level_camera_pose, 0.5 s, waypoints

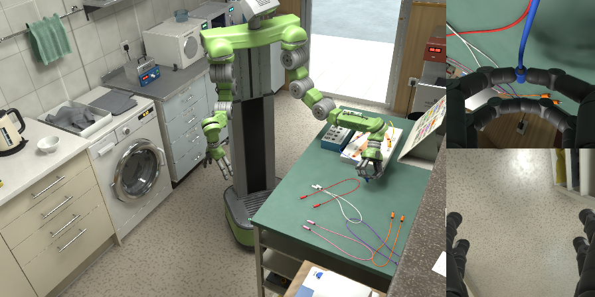R -134 1199 1529, 3 100 3, 71 0 -71, 126, tips 18 -74 147, 18 74 147, -18 74 147, -18 -74 147. L 564 1245 1433, -27 72 -64, 93 37 3, 6, tips 18 11 130, 18 -11 130, -18 -5 129, -18 6 129. Base. Camera 2111, -5 57 82, 100 9 0
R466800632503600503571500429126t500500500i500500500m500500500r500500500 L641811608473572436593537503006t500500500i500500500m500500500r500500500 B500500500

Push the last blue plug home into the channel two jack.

L639810614467574441579555525000t500491494i500516491m500511493r500488493
